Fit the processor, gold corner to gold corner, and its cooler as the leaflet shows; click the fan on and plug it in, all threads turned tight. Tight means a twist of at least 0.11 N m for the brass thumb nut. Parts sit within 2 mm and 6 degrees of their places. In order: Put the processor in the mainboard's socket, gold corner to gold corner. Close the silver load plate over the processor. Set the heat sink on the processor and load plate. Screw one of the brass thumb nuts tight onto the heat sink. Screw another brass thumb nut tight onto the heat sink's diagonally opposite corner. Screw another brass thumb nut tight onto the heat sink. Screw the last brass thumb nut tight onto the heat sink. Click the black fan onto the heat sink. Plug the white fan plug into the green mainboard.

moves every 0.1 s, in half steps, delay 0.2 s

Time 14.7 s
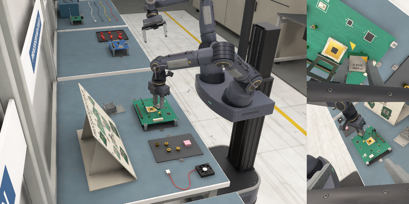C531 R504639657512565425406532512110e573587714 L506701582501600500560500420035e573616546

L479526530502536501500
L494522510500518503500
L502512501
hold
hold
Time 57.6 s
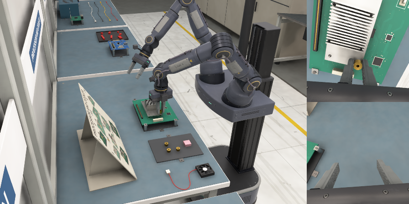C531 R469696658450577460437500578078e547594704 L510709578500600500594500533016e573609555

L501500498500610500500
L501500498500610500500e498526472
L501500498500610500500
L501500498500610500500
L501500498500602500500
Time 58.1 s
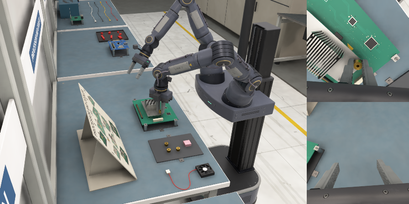C531 R469696658450577460437500578078e547594704 L510709578500600500576500435016e573615547

L501500498500562500500
L501500498499522502500
hold
L501500498500500500500
hold
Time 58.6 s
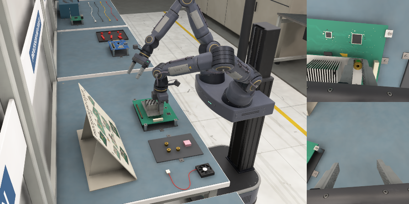C531 R469696658450577460437500578078e547594704 L510709578500600500526500403016e573619543

hold
L501500498500500500510
L501500498500500500508
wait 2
L502498501500492500500
L503498503500452500500
L503498503500412500500e498486514
L502498501500392500500
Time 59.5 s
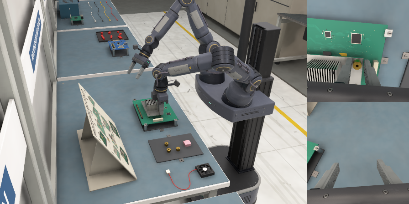C531 R469696658450577460437500578078e547594704 L510709577500600500528500404024e573619544

L502498501500392500500
L502498501500390500500
L503498500500388500500
L503498500500388500500
L502498501500392500500
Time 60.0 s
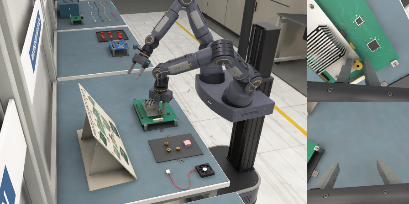C531 R469696658450577460437500578078e547594704 L510709578500600500594500466024e573614549

L502498501500392500500e497488521
L503498500500390500500
L503498500500390500500
L502498501500390500500
L500498500500390500500
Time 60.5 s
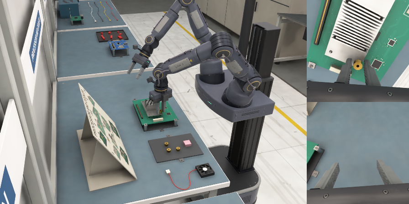C531 R469696658450577460437500578078e547594704 L510709578500600500576500565024e573609556

L501498498500390500500
L503498500500388500500
L503498503500390500500
L502498501500392500500
L501500498500388500500
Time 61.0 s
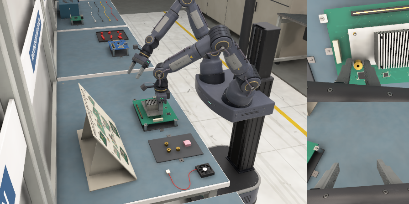C531 R469696658450577460437500578078e547594704 L510709578500600500481500598024e572604565

L503500500500390500500
L503498500500388500500e495494527
L503498500500392500500
L503500500500392500500
L502500501500392500500
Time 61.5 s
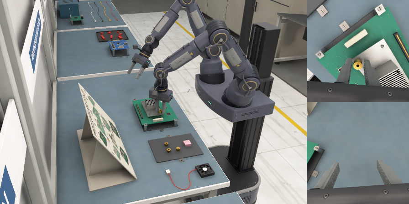C531 R469696658450577460437500578078e547594704 L510709578500600500405500533024e571601573

L502498501500388500500
L503498500500388500500
L503498500500400500500
L503498500500438500500
hold
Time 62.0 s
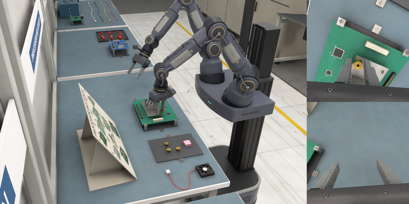C531 R469696658450577460437500578078e547594704 L510709578500600500425500434024e570600584

hold
L503500500499500502476
hold
hold
L500498500
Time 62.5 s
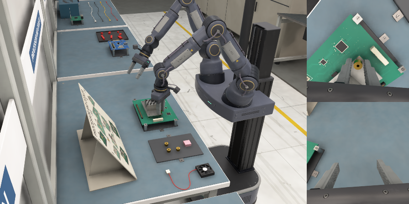C531 R469696658450577460437500578078e547594704 L510709578500600500446500416024e570600587

hold
hold
L502498501500508500500
L502498501500548500500
L502498501501588498500
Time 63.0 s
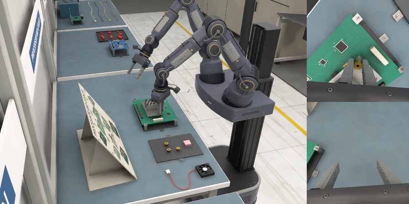C531 R469696658450577460437500578078e547594704 L510709578500600500446500416017e570600587

L502498501501608498500
L503498500500610500500
L503498500502612501500e504508453
L502498501503608500500
L502498501500608500500
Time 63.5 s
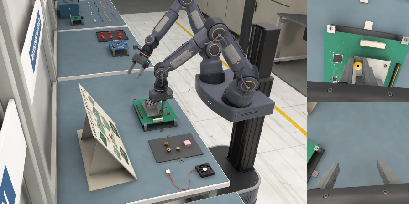C531 R469696658450577460437500578078e547594704 L510709578500600499403500477017e571600579

L502498501500610500500
L502498501500610500500
L503498500500612500500
L503498500500608500500
L503498500500610500500
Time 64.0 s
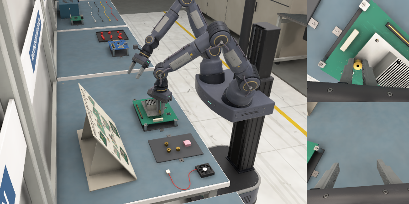C531 R469696658450577460437500578078e547594704 L510709578500600500432500573017e572602569

L503498500500612500500
L503498500500610500500
L503498500500608500500e499520465
L503498500500608500500
L503498500500612500500
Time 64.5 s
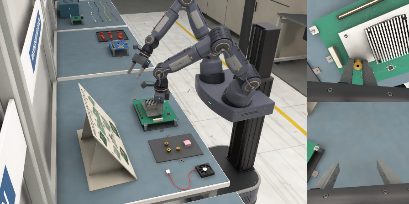C531 R469696658450577460437500578078e547594704 L510709578500600500529500596017e573606561

L503500500500612500500
L503500500500610500500
L503500500500608500500
L503500500500610500500
L501500498500608500500
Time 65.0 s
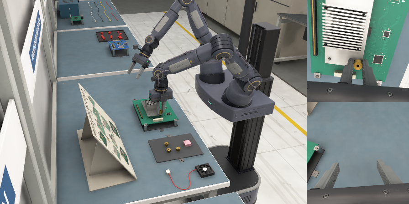C531 R469696658450577460437500578078e547594704 L510709578500600500597500523017e573611553

L501500498500610500500
L501500498499610502500e500528473
L501500498499608502500
L501500498500604500500
L501500498500562500500
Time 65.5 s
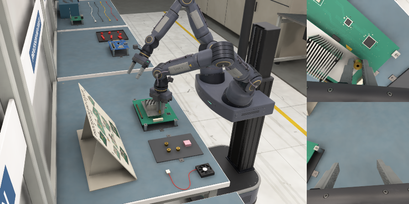C531 R469696658450577460437500578078e547594704 L510709578500600500569500428017e573616546

L501500498500522500500
L501500498500504500500
hold
L501500498500498500510
L501500498500498500507
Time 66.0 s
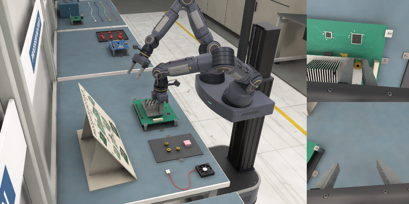C531 R469696658450577460437500578078e547594704 L510709578500600500525500403017e573620543

hold
L502498501
L503498503500492500500
L503498503500454500500
L503498500500412500500
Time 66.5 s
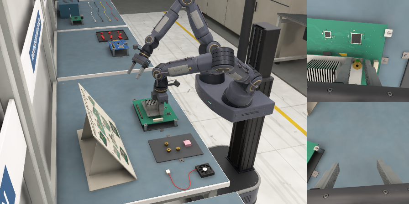C531 R469696658450577460437500578078e547594704 L510709578500600500526500403027e573620543

L502498501499394502500
L502498501499390502500
L502498501500388500500e498484520
L503498500500390500500
L501498498500392500500
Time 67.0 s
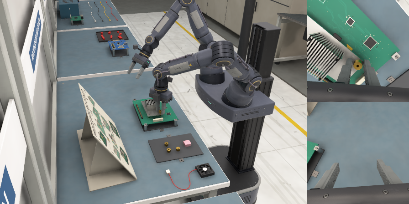C531 R469696658450577460437500578078e547594704 L510709578500600500585500448024e573614548

L502498501500388500500
L502498501500390500500
L503498500500390500500
L503498500500392500500
L502500501500390500500
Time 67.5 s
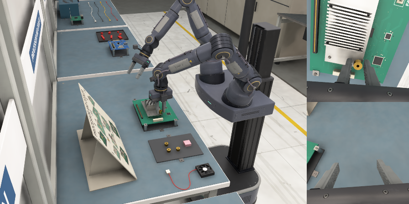C531 R469696658450577460437500578078e547594704 L510709578500600500587500549024e573610555

L502500501500390500500
L501498498500390500500
L503498500500390500500e497488521
L502498501500392500500
L503498500500392500500
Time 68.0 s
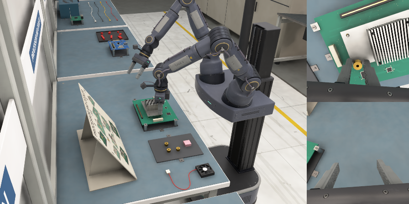C531 R469696658450577460437500578078e547594704 L510709578501600500502500600024e572605563

L503498500500390500500
L502498501500390500500
L502498501500390500500
L503498500500390500500
L503500500500390500500
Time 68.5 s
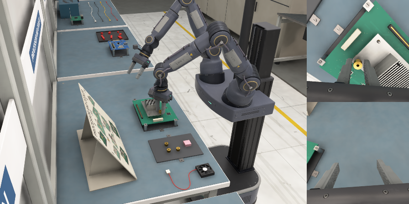C531 R469696658450577460437500578078e547594704 L510709578500600500415500552024e571602571

L503500500500388500500
L503498500500398500500
L503498500500436500500
L501498498500480500500
L501500498
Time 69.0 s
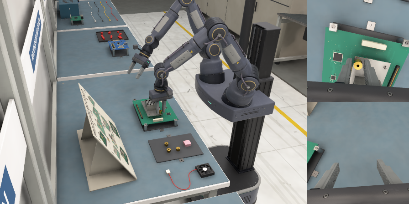C531 R469696658450577460437500578078e547594704 L510709578500600501412500453024e570600581

L503500500499500502476
hold
hold
hold
hold
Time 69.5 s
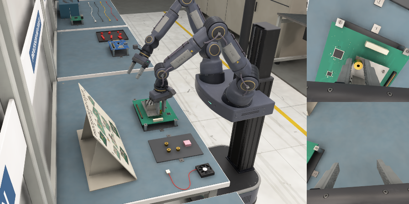C531 R469696658450577460437500578078e547594704 L510709578500600500416500445024e570600582

hold
L503498500501508498500
L503498500500548500500
L503498500500588500500e503508463
L503498500500608500500
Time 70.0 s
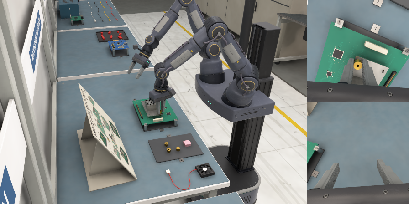C531 R469696658450577460437500578078e547594704 L510709578500600500415500447016e570600582

L503498500500610500500
L503498500500612500500
L503498500500608500500
L503498500500608500500
L503498500500610500500
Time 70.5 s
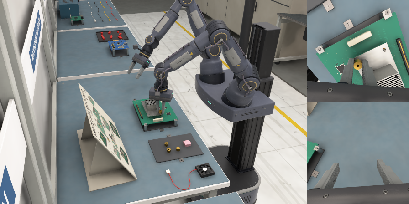C531 R469696658450577460437500578078e547594704 L510709578500600500408500539016e572602572

L503498500500612500500
L503498500500612500500
L503498500500610500500
L503498500500608500500
L503498500500612500500e499520465
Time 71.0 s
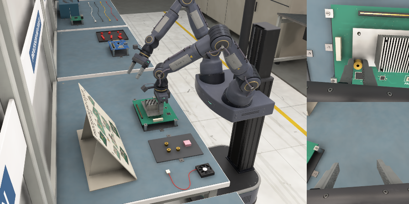C531 R469696658450577460437500578078e547594704 L510709578500600500488500599016e572605564

L503498500500610500500
L503498500500608500500
L503498500500612500500
L503498500500612500500
L503498500500612500500
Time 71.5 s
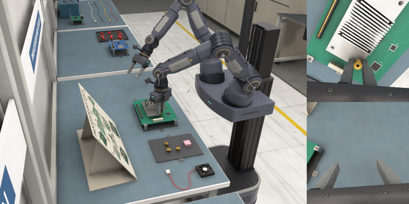C531 R469696658450577460437500578078e547594704 L510709578500600500579500561016e573609555

L502498501500612500500
L502498501500612500500
L503500500500612500500
L503500500502604501500e500526473
L503500500500566500500
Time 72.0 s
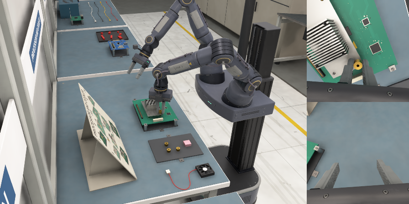C531 R469696658450577460437500578078e547594704 L510709578500600500593500462017e573614549

L503500500500524500500
hold
hold
L503500500500500500510
hold
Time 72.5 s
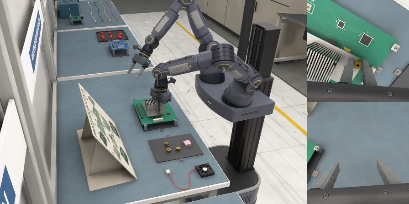C531 R469696658450577460437500578078e547594704 L510709578500600500563500422016e573617545

hold
hold
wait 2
L502488501
L501476498500496500500
L502460494500482500500
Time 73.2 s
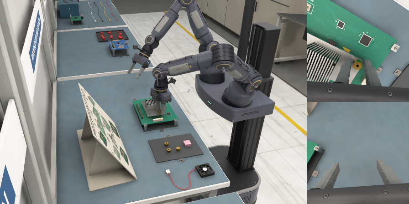C531 R469696658450577460437500578078e547594704 L510709578500600500563500422027e573617545

L503450487500464500507
L506456460499436502500
L510470431500412500500
L513484416500400500500
L513494413500396500500
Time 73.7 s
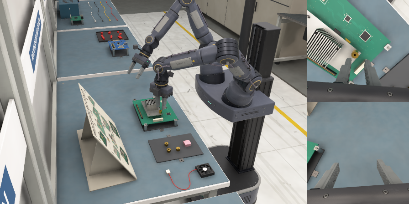C531 R469696658450577460437500578078e547594704 L510700573500600500582500443027e578611547

L513502413500396500500e519496490
L513510413500396500500e513502488
L513516413500394500500
L513520416500396500500
L512526420500398500500
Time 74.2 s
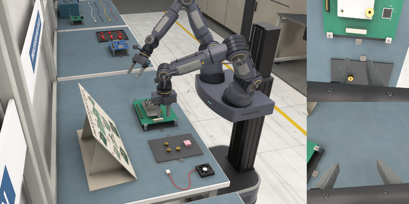C531 R469696658450577460437500578078e547594704 L513699550500600500593500537034e585608545

L511532424500400500500
L509538438498412499500
L507538458498430499500
L504532480499454502500
L502520494499476502500
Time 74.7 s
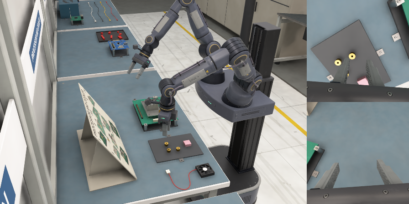C531 R469696658450577460437500578078e547594704 L516707529500600500526499597034e584611543

L503510500
L502502501500498500500
hold
hold
L502506501
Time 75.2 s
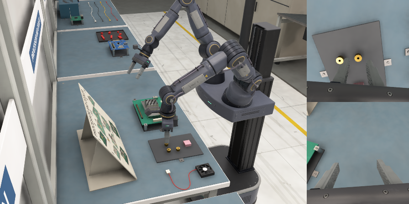C531 R469696658450577460437500578078e547594704 L516712526500600500502500600034e582613542

L502514501
L502526501
L500534503
L502530501
L502518501
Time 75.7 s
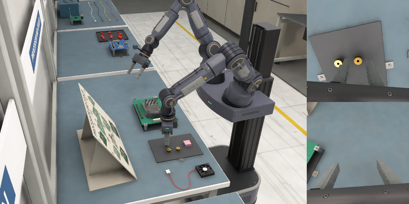C531 R469696658450577460437500578078e547594704 L516717526500600500502500600034e580614542

L502508501
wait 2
L503498500500500500466
hold
L502498501
hold
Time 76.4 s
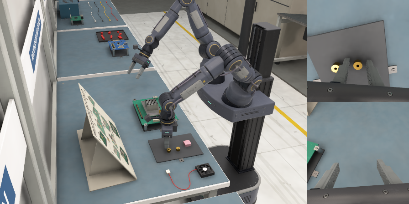C531 R469696658450577460437500578078e547594704 L516721526500600500502500600034e579617541

hold
hold
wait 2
L502490501
L500478503500496500500
L497460513500482500500
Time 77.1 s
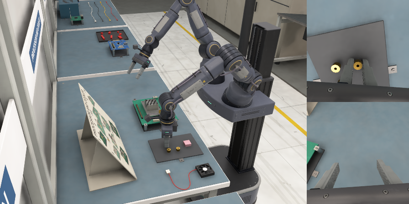C531 R469696658450577460437500578078e547594704 L516721526500600500502500600017e579617541

L493450529500464500500
L482444554499444502500
L474446575500430500500e490470545
L470450586500424500500e483474546
L469458590500422500500
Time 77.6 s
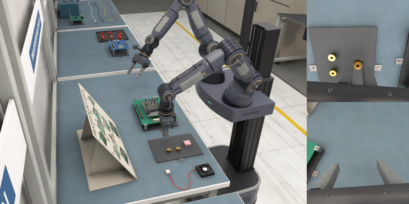C531 R469696658450577460437500578078e547594704 L514710532500600500476500597017e580610547

L468462591500422500500
L468466594500422500500
L467468596500422500500
L467472596502422501500
L468478594502424501500
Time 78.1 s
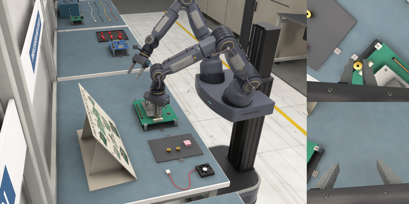C531 R469696658450577460437500578078e547594704 L505699557500600499417501556017e574604561

L468480597500422500500
L468484597500422500500
L465490600502420501500
L467502596500422500500
L469512590500426500500
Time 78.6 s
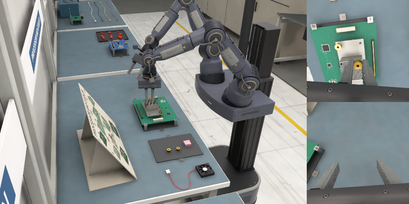C531 R469696658450577460437500578078e547594704 L495693583501600500401500486017e567603579

L476526570499436502500
L484538545500450503500
L493536523502466501500
L500522506502482501500
L503510500
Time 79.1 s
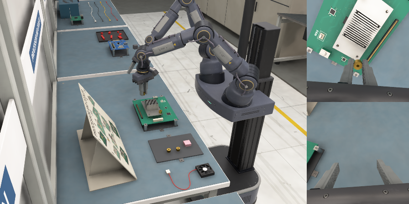C531 R469696658450577460437500578078e547594704 L487699605500600499429500430017e559609596

hold
hold
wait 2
L503498497
hold
L503498497
